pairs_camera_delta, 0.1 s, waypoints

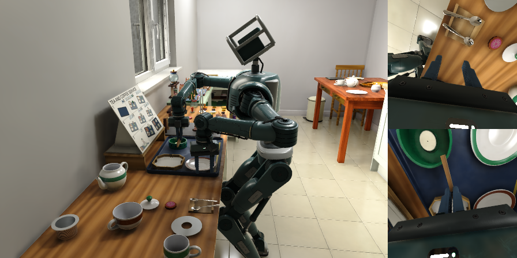R -79 51 1600, 3 94 33, 99 2 -13, 5. L 43 167 1170, 2 94 33, -99 5 -10, 47. Base. Camera 1411, -2 -95 -33

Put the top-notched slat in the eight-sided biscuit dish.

R: position x=-52 y=+61 z=-105 rotation rx=-0.3 ry=-1.7 rz=-0.3 grip=-5 | L: position x=+0 y=+0 z=+0
